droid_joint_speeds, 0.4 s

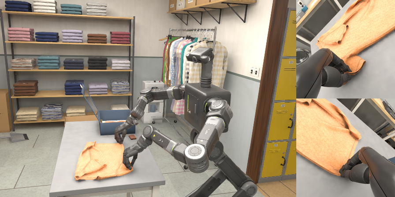R joints 73 46 -90 113 35 -74 81, 485 -170 16, 0 0 -100, 100 -10 0, 0, tips 14 44 125, 22 50 125, 4 52 126, -12 47 122, -28 49 109. L joints 60 43 -74 115 33 -74 62, 472 126 17, 0 0 -100, -99 16 0, 0, tips 14 -41 125, 22 -52 126, 2 -50 125, -13 -47 122, -28 -49 109. Torso joints 279. Base. Camera 683 1308 713, -23 -94 -26, -97 23 4

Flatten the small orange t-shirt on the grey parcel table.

[0.05, 0.00, 0.04, -0.01, 0.08, -0.02, -0.06, 1.00, 0.000, 0.000, 0.000, 0.000, 0.000, 0.000, 0.000, 0.000, 0.000, 0.000, 0.000, 0.000, 0.000, 0.000, 0.000, 0.12, -0.04, 0.07, -0.04, 0.15, -0.08, -0.08, 1.00, 0.000, 0.000, 0.000, 0.000, 0.000, 0.000, 0.000, 0.000, 0.000, 0.000, 0.000, 0.000, 0.000, 0.000, 0.000, 0.000, 0.000, 0.000, 0.000]
